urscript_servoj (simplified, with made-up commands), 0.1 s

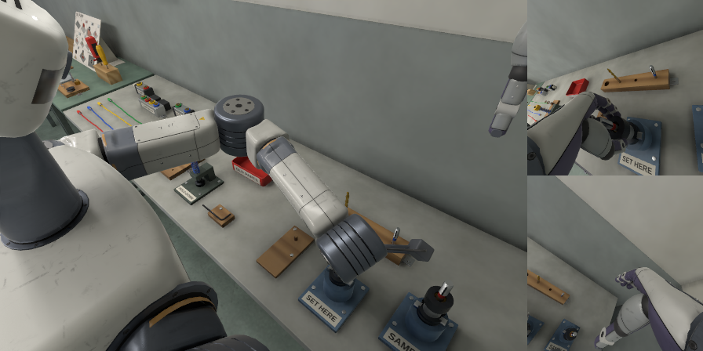R joints 130 58 -84 102 -87 98 -136, 489 -284 485, 0 0 -100, 100 0 0, 96, tips 15 -12 123, 21 106 124, 4 106 125, -13 107 122, -28 104 102. L joints 88 -17 -96 91 66 -115 143, 399 -150 128, 0 0 -100, -78 -63 0, 37, tips 15 -21 124, 24 -72 125, 6 -73 125, -10 -40 65, -21 -39 59. Torso joints 720. Camera 78 -309 674, 49 57 -66, 70 -71 -8
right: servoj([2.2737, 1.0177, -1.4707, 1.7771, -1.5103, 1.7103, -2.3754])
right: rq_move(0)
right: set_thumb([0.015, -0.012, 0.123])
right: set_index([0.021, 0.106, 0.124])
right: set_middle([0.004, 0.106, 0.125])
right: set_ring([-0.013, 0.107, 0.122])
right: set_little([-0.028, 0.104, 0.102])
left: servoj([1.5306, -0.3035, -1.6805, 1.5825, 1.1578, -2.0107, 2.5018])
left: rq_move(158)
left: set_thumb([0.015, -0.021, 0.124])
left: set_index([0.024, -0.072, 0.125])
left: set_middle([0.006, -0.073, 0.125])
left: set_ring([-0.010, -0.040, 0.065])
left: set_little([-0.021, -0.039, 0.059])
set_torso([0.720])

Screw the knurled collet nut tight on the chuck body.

right: servoj([2.2690, 1.0164, -1.4686, 1.7808, -1.5130, 1.7095, -2.3712])
left: servoj([1.5587, -0.2323, -1.7037, 1.7141, 1.0693, -1.8879, 2.3002])
left: rq_move(198)
left: set_thumb([0.016, -0.029, 0.123])
left: set_index([0.023, -0.069, 0.125])
left: set_middle([0.006, -0.070, 0.124])
left: set_ring([-0.010, -0.040, 0.063])
left: set_little([-0.021, -0.039, 0.056])
set_torso([0.721])
